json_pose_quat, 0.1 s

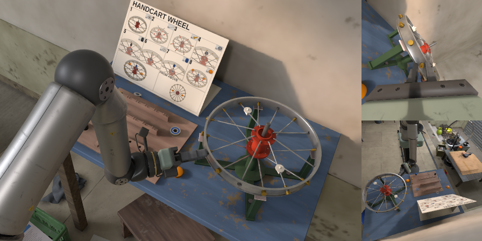R 600 -164 129, 71 -70 0, -29 -30 91, 19. Camera 37 -334 916, 61 26 -75, 48 -87 9
{"arm": {"position": [0.600, -0.164, 0.129], "rotation": [0.579, 0.697, 0.127, 0.404], "gripper": 0.019}}

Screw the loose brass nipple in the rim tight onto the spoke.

{"arm": {"position": [0.599, -0.163, 0.128], "rotation": [0.655, 0.650, 0.273, 0.271]}}
